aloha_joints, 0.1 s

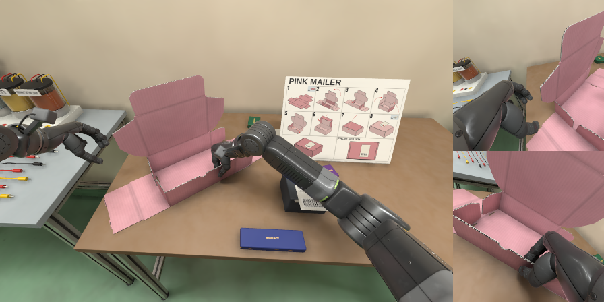R joints 55 18 -54 89 51 -68 21, 515 30 46, -10 18 -98, 80 60 2, 0, tips 18 27 123, 21 39 121, 5 38 120, -10 43 56, -22 42 51. L joints 22 55 5 115 60 -79 42, 473 350 174, 18 -39 -90, -97 -23 -9, 47, tips 15 -16 125, 24 -78 125, 6 -78 126, -10 -40 66, -21 -39 60. Torso joints 307. Base. Head 0 42. Camera 86 1 543, 72 0 -69, 0 -100 0
[0.382, 0.955, 0.085, 2.015, 1.046, -1.382, 0.725, 0.49, 0.015, -0.016, 0.125, 0.024, -0.078, 0.125, 0.006, -0.078, 0.126, -0.010, -0.040, 0.066, -0.021, -0.039, 0.060, 0.960, 0.310, -0.951, 1.560, 0.894, -1.190, 0.375, 0.00, 0.018, 0.027, 0.123, 0.021, 0.039, 0.121, 0.005, 0.038, 0.120, -0.010, 0.043, 0.056, -0.022, 0.042, 0.051, 0.307, 0.000, 0.000, 0.000, -0.001, 0.734]

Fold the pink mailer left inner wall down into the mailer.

[0.139, 0.957, 0.268, 2.151, 1.060, -1.361, 0.737, 0.49, 0.015, -0.016, 0.125, 0.024, -0.078, 0.126, 0.006, -0.078, 0.126, -0.010, -0.040, 0.065, -0.021, -0.039, 0.060, 0.939, 0.309, -0.963, 1.546, 0.875, -1.169, 0.370, 0.00, 0.019, 0.064, 0.108, 0.017, 0.029, 0.115, 0.004, 0.029, 0.114, -0.010, 0.043, 0.056, -0.022, 0.042, 0.051, 0.307, 0.000, 0.000, 0.000, 0.000, 0.733]
